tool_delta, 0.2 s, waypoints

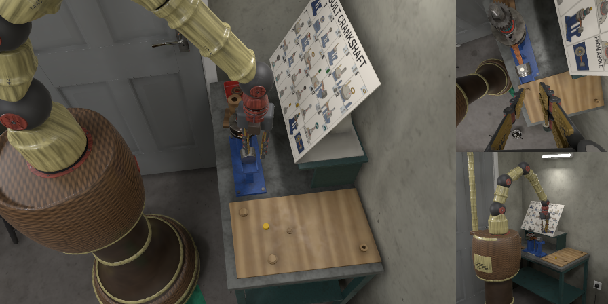R 21 828 586, -1 100 1, 99 2 -16, 34. Base. Camera 1096, -6 82 57, 100 7 0

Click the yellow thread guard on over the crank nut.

R453517528499499500500 B500500500
